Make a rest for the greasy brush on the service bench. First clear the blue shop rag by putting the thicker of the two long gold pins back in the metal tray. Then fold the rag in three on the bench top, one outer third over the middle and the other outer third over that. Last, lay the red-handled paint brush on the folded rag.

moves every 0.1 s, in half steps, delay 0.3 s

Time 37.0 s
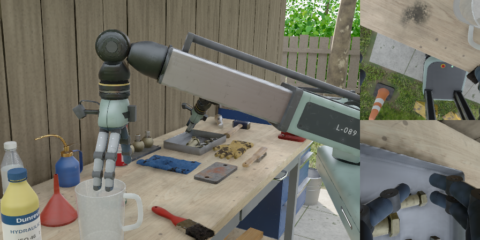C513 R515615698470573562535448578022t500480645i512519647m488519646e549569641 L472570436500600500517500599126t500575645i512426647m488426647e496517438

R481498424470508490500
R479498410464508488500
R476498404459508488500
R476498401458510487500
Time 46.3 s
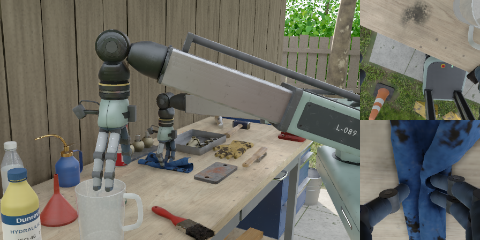C513 R490629615499600497546504589024t500479645i512520646m488520647e512567605 L472570436500600500517500599126t500575645i512426647m488426647e496517438

R479494455
R481490459
R485488467
R490490480
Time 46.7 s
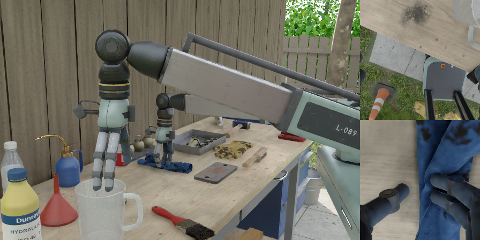C513 R487629609495599489545512588024t500479645i512520646m488520647e512567603 L472570436500600500517500599126t500575645i512426647m488426647e496517438

R495492489
hold
hold
hold
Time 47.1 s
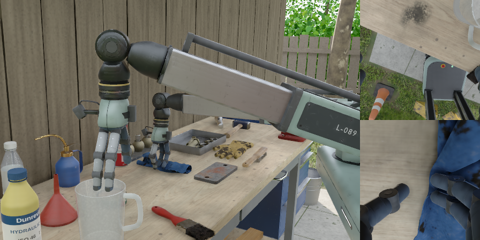C513 R484627603495599489545512588024t500479645i512520646m488520647e509566598 L472570436500600500517500599126t500575645i512426647m488426647e496517438

R502488504496500502500
R503478510492500504500
R505468524490500507500
R507466535489500509500
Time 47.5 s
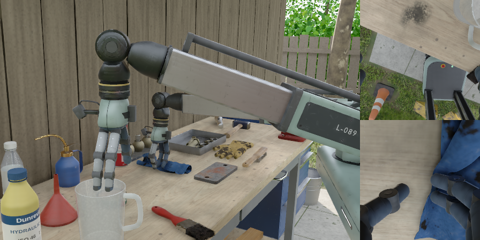C513 R483627603495599489545512588024t500479645i512520646m488520647e509565598 L472570436500600500517500599126t500575645i512426647m488426647e496517438

R509474549491500509500
R510488557497500508500
R508504550501500506500
R505516538504500505500
